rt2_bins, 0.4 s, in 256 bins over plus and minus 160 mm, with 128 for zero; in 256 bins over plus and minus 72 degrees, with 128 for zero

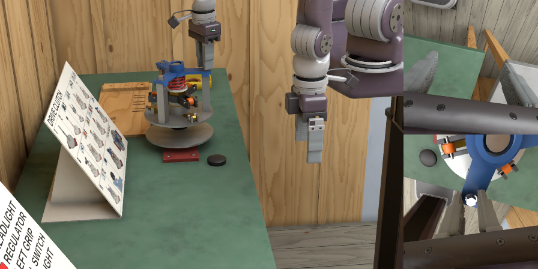R 386 -247 241, -1 0 -100, 42 -91 0, 23. L 230 330 250, 0 0 -100, 0 100 0, 94. Base. Camera 539 1545 856, -7 -90 -42, -100 9 -3

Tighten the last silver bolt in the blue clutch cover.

0 128 128 128 128 128 216 193 128 128 128 128 128 128 0 128 128 128
